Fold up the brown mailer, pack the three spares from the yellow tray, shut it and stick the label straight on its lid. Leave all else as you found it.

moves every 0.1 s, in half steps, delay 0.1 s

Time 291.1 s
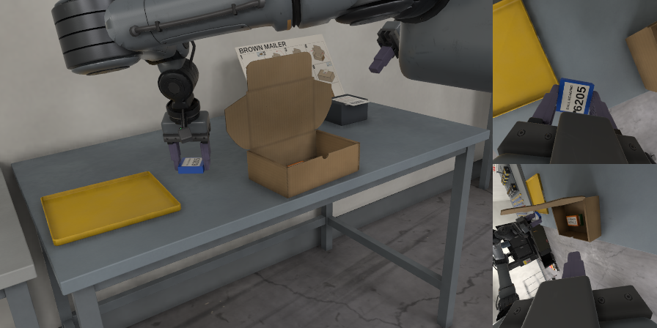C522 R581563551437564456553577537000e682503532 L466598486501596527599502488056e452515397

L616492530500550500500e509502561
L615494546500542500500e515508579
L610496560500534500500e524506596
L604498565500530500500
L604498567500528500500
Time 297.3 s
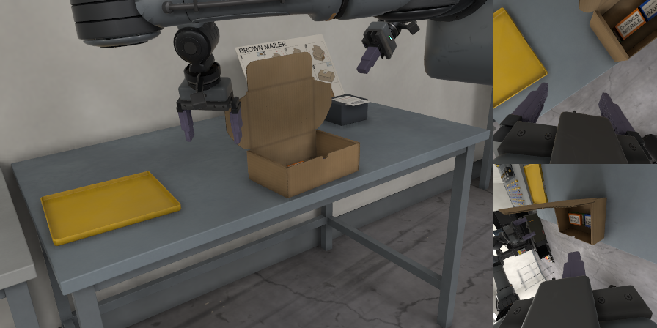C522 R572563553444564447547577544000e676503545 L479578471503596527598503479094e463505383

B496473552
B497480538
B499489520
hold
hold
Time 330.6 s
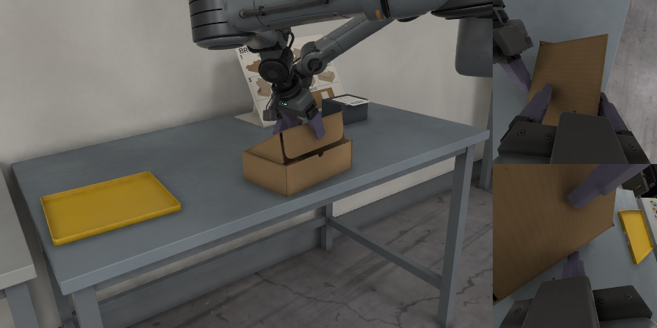C522 R514608543465567435426437475000e600518551 L533594522534586538564508423080e490514427

L510516487491500495500
R501496503 L513516485484500488500
R506478522 L513520485479500484500
R513456542499502502535 L512526486478500483500
R523446561500512512500 L510534487478500483507
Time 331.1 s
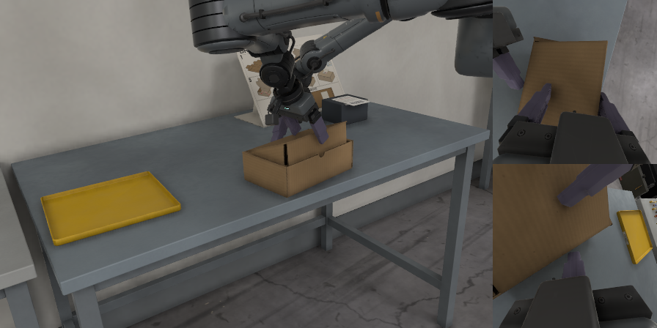C522 R514606545465567435426437476000e601517552 L535596521538586533564501423083e491515428

R531448570502524522500 L509538489478500483500
R539454577504538534500e638488552
R544460577502546545500 L510522490
R545460578503550548500 L507488492e504482514
R544458580503552548500 L498450495495502502460e497462505
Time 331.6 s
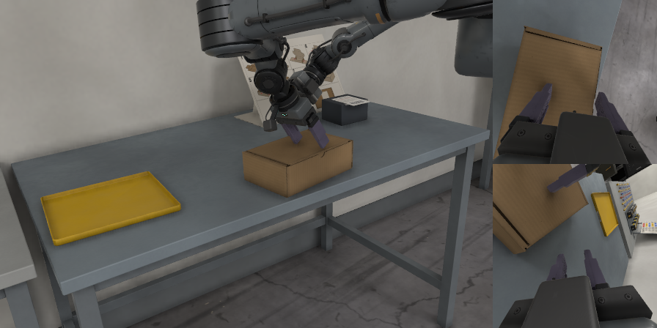C522 R522593565433555450440420493035e629514564 L535600520545586525564489424080e493517431

R545456583502550549500 L466440495492502514460e499444506
R547458584503550548500 L437448494490502526460
R545464576503544543500 L417456492489502535500
R537470560504536534500 L410464488489502540500
R520484534503522520500 L418470491489502535460
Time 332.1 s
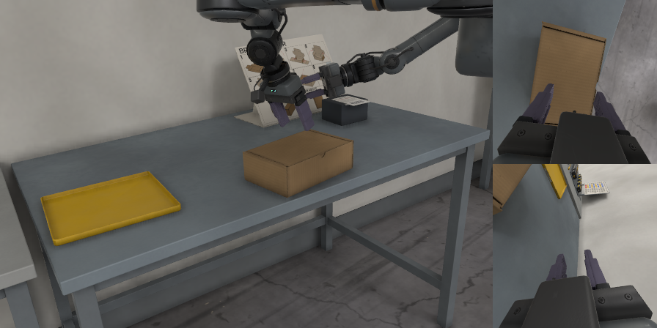C522 R535581587402519490480402509035e658524562 L524587518529594518565494424067e493502434

L435476493491502529500
R499502502 L463486497495500518500
R500502500499500502500 L488496500499500506500
hold
hold
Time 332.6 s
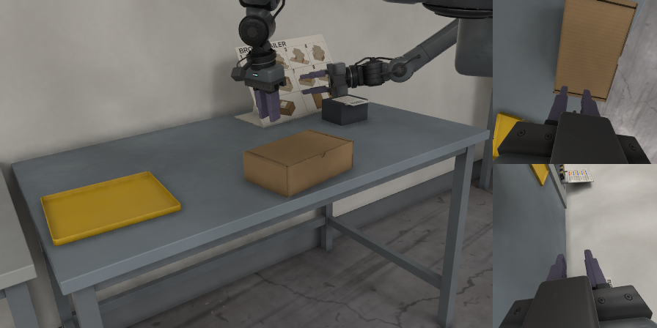C522 R537579592400510500490401510035e661526561 L509581516509599511564503423027e496494437

hold
hold
B500499495
B499494482
B498487464
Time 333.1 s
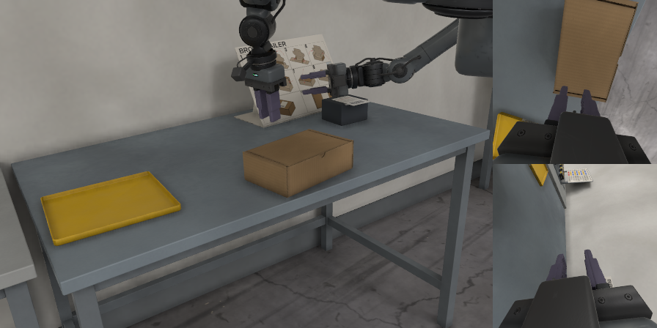C522 R538579592400509501491401510035e661527560 L510581516509599511564503423027e496494438

B497482449
B496480442
B496480442
B497482450
B498487464
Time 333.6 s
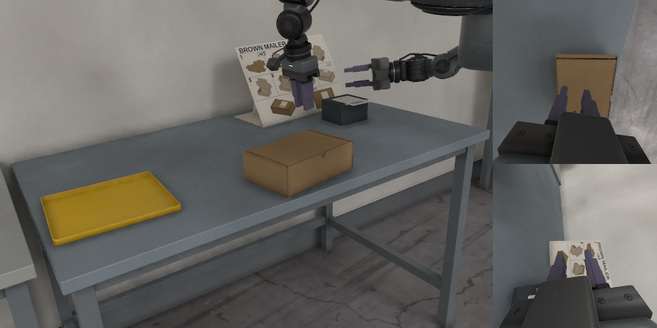C522 R578579609402510519492401511035e693527554 L536582540511599509548503413027e508494465

L496500499 B499494482
hold
R491502496
hold
hold
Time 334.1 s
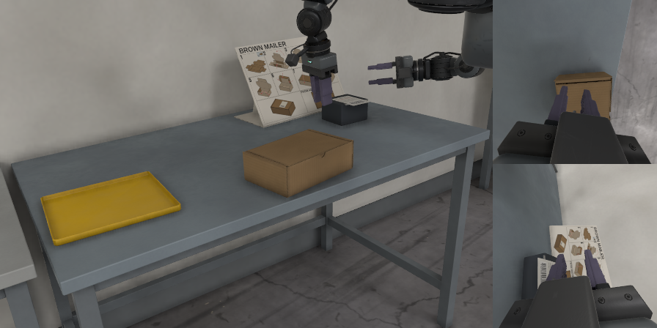C522 R592579612404509526494401512035e704527551 L546582546511599509542503409027e513494474

hold
hold
hold
hold
R506532493
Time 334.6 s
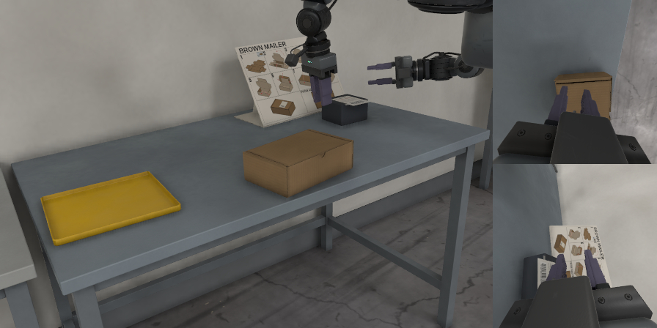C522 R592579612404509526493401512035e704527551 L546582547511599509542503409027e513494474

R512566486
R516590479
R514594485500502500500
R502576509
R487548528
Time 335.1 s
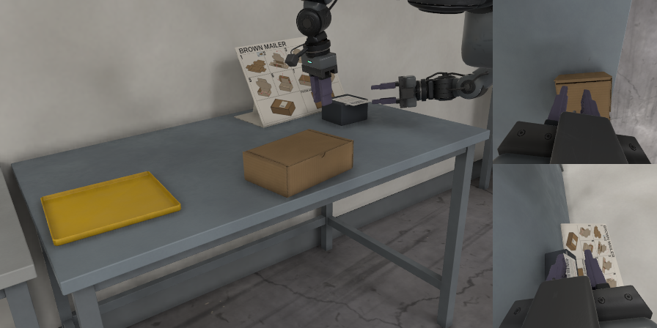C522 R596597609404510526493401512035e699537549 L547582547511599509542503409027e513494474

R486522523
R496508509
hold
hold
R488498524
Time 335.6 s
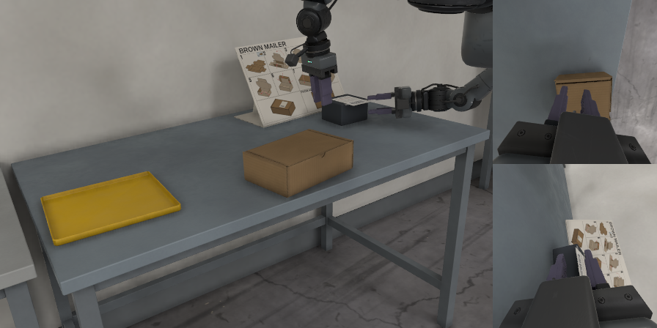C522 R594604613404510526493401512035e692543548 L547582547511599509542503409027e513494474

R476500544500498500495
R474498547
R480500538
R490502522
R497502505500502500495
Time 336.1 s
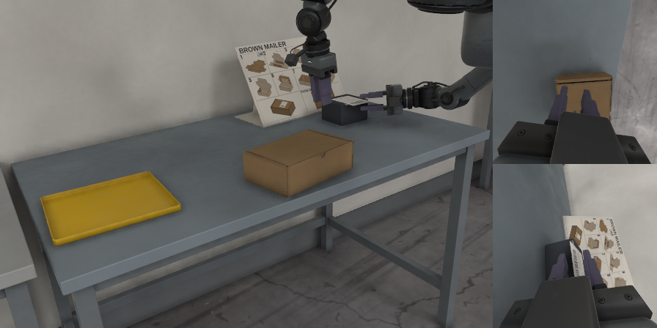C522 R589603622404509525493401512030e681547549 L546582547511599509542503409027e513494474

R500500500
R502500500500500500495
hold
R498500500500500500495
hold
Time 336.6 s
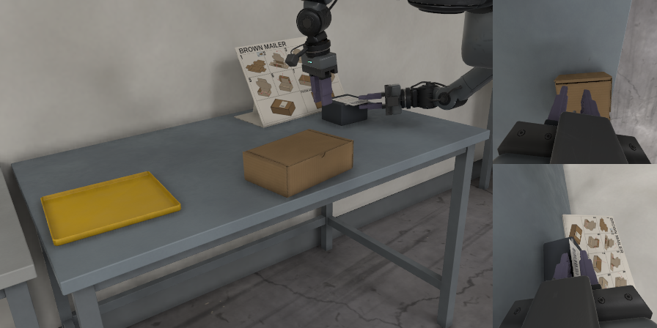C522 R589604623404509526493401512020e680548548 L547582547511599509542503409027e513494474

R500500500500500500495
hold
R500500500500500500497
hold
R500500498500500500497
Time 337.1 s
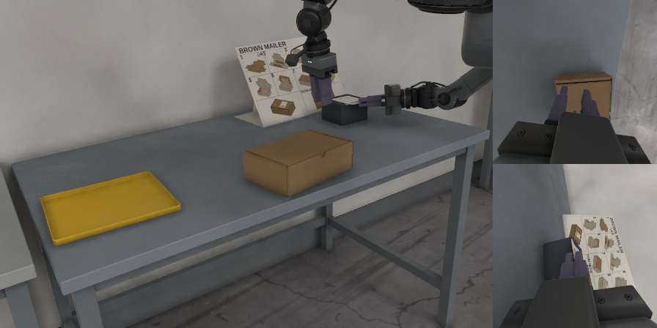C522 R588604623404509526493401512005e680548548 L547582547511599509542503409027e513494474

hold
hold
R500500498500500500505
hold
hold
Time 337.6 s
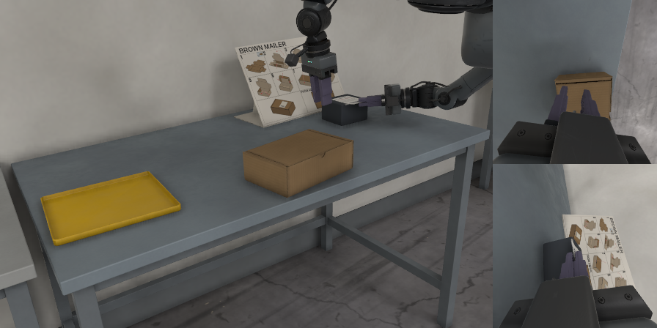C522 R588603623404509526493401512004e680548548 L546582547511599509542503409027e513494474

hold
hold
hold
hold
R504492491 L477500478500496500500
R508482484 L449500456500490500500
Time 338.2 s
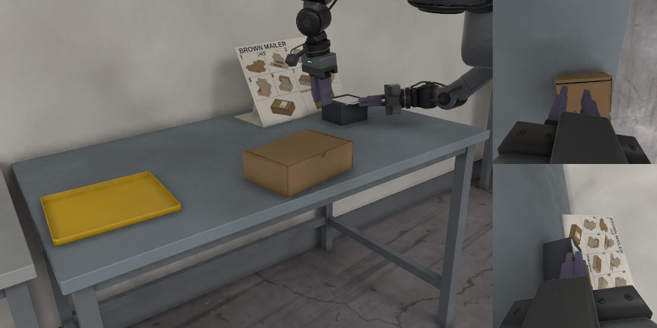C522 R588603623404509526494401512004e680548548 L546582546511599509543503410027e513494474

R511472480 L432502441500486500500
R511458482e544454513 L429502438500486500500
R510446484 L427500440500486500500
R511440482 L425498439500484500500
R509428480 L426500435500484500500e456494429
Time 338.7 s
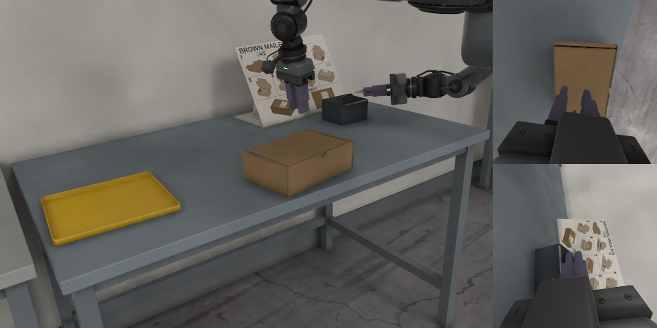C522 R591592618404510526493401512004e692537551 L527582530510599511554503416027e497494458

R505420474 L428502436498486500500
R486432451498496500500 L437500447498488500500
R462454422 L449500458500490500500
R445480401497494497500 L470500474500494500500
R437498393497494497500e495494503
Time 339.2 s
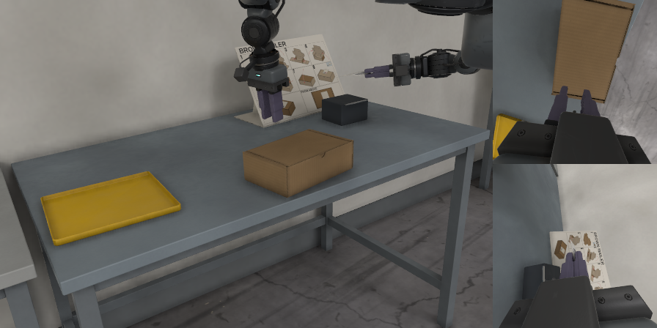C522 R587576604404511524492401513004e705525551 L510582515509599512564503423027e488494439

R435504392498494500500
R435504392496492499500
R435508390497494497500
R435506390497494497500e466518510
R435506390497494497500e460520510
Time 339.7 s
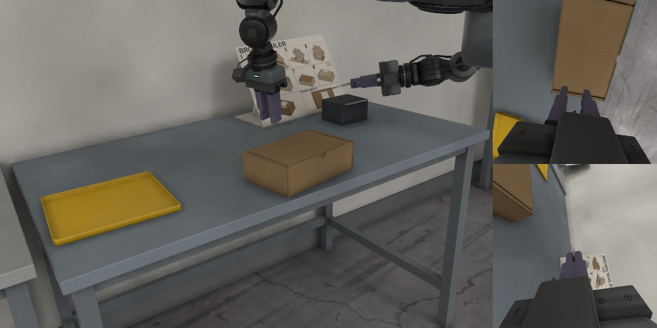C522 R569577573403514518489402515003e702527552 L510582515509599511564503423027e487494438

R435504392496494499505e452528508
R437504393496494499490e447532507
R437506391497494497500e441536503
R437506393497494497500e436538500
R435506392497494497500e429540496
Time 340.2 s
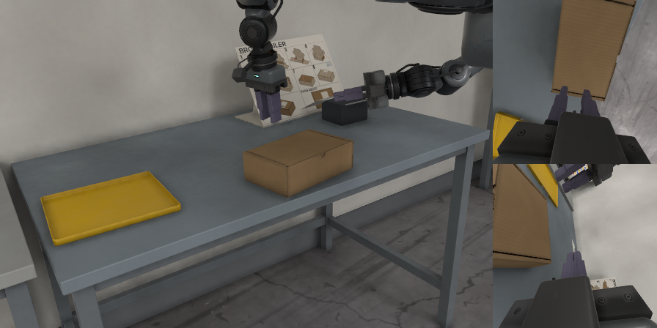C522 R552578542402516512486403518000e688535554 L510582515509599511564503423027e487494438

R435506392497494497500e424542491
R439512402496494499500e425542485
R453532441498496500500
R472552480
R491554496499498498500
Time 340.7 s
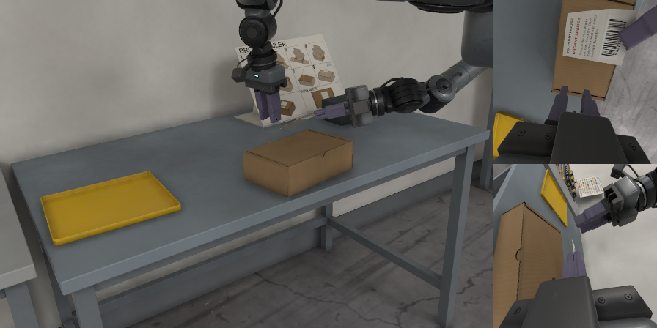C522 R536584519402518507484403520000e669546550 L510582514509599511564503423027e487494438

R503548495495498497500
R508540494493500496500
R508536492495500495500
R506532493495500495500
R505530495493500494500e496504499
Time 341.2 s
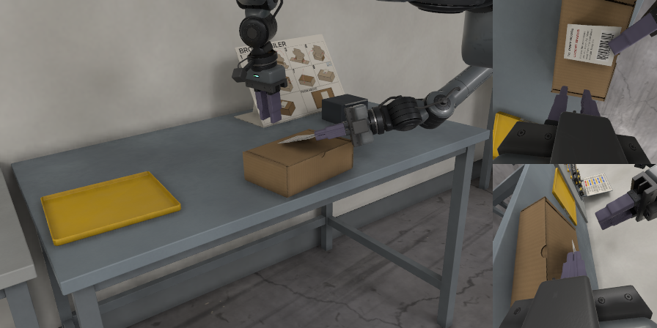C522 R537596517403522506480405524000e667551547 L510582515509599511564503423027e487494438

R503518497
hold
R500500500
hold
L503502503
L520514518498500500500
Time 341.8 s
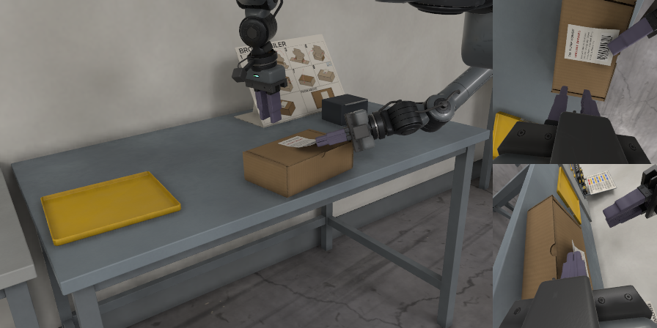C522 R538599517403524505478406526000e666552547 L510582515509599511564503423027e487494438

L539528535497500497500
L554540547495498495500
L561546551495498495500
L558548548495500497500
L549548542497500497500e538520559
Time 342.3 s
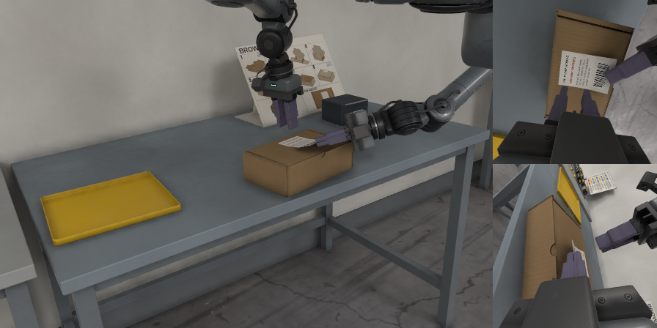C522 R538599517403524505478406526000e666552547 L523591526512599507565497424027e493499452

L537546532e531522541
L525544523
L514538512
R500498500500500500514 L503526503
R500494500 L500516500
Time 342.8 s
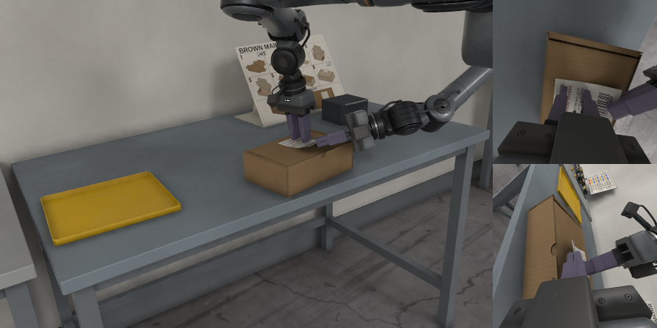C522 R538599517403525505478406526000e666552547 L530602533513599506565496424028e501506463

R498490500 L500512500501500502500
R498486500 L500514500512500511500
R500488498 L500512498522500518500
R503494497 L500512498518500511500
R507496496500500500500 L500512498
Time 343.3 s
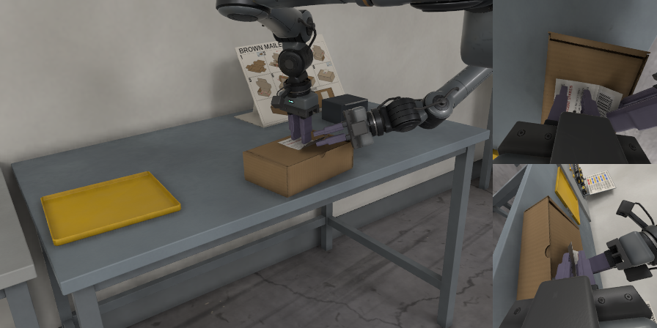C522 R537597517403524505478406526014e666551547 L530602533505599515564508424027e499506461

R523498491
R542498482500500500540 L500508498
R554498477500500500540 L503492495
R557494480500500500540 L509478490
R567480497500500500540e556478508 L518476478
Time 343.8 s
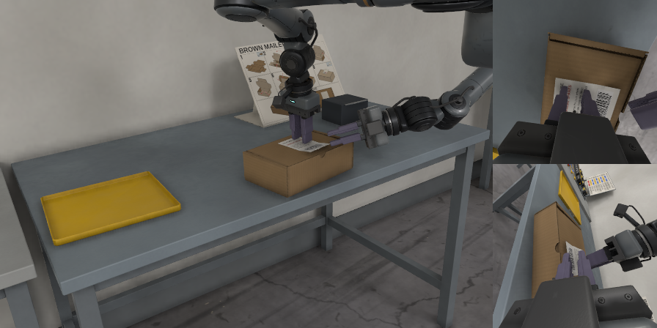C522 R547596513403524505478406526016e673551547 L531601532505599516564509424027e498506459

R579468514500500500540e573460513 L527488468
R586462526500500500540e586450510 L526506470
R586462526500500500540e590446504 L518520480
R573466523500500500540 L507524489
R555474518 L500522498
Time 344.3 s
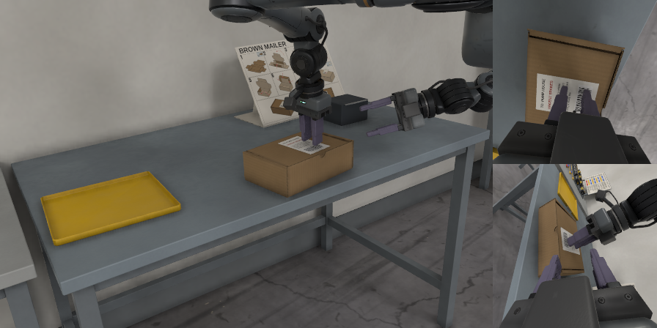C522 R569587518403525506478406526060e694541549 L536602525505599517564510424027e496506456

R529486509 L500514500
R507496504 L500508500
L498484500e500484502
R500500500 L495456497502500500540
L474442481500500500540
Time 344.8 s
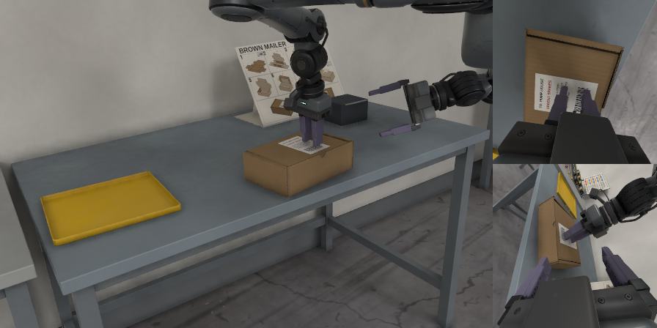C522 R574584520403525506478406526094e702535548 L536600525505599516564509424027e496506457

L450448462498500500540
L430464449499500498540
L421478438497500497540
L417482435497500497534e469484420
L419482438497500497500e471482418
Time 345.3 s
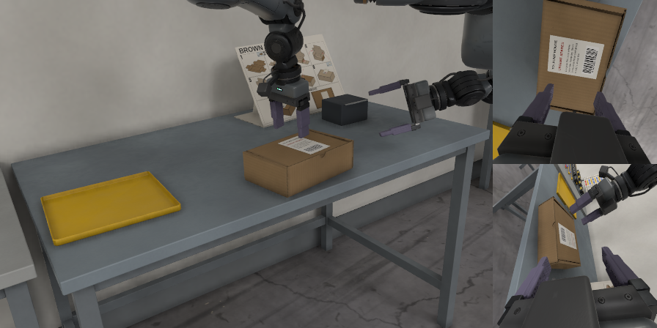C522 R574584520403525506478406526094e702535548 L520589512506599515565507424082e488499440

L418482440497500497500e479488422
L420486440496500499500e485490430
L435488448496500499500
L451488465499500498500
L474496481
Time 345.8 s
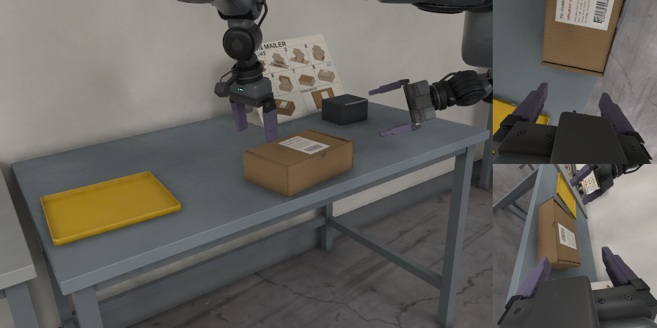C522 R574584520403525506478406526094e702535548 L500585496509599512565504424094e482496420

L491498494
hold
hold
hold
hold
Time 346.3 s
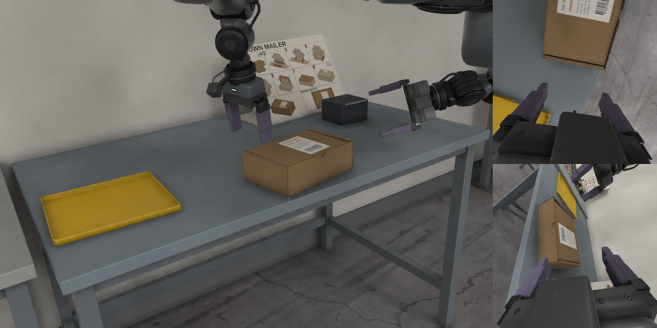C522 R574584520403525506478406526094e702535548 L497584495509599512565503424094e482496417

hold
hold
hold
hold
hold
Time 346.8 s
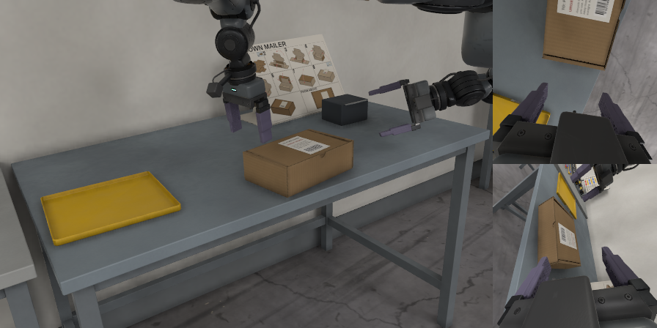C522 R574584520403525506478406526094e702535548 L497584495509599512565503424094e482496417

done
